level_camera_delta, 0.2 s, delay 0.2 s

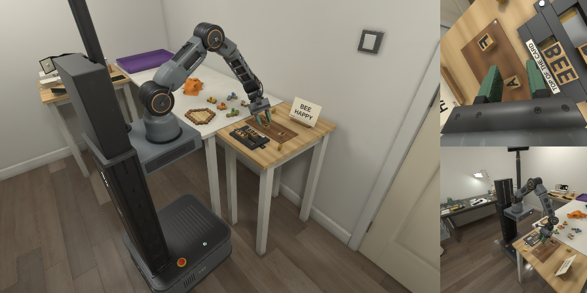R 185 633 1049, 30 81 -51, -95 20 -24, 40. Base. Camera 702, -3 59 80, 100 5 0

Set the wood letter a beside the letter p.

R518507518479468517500 B500500500
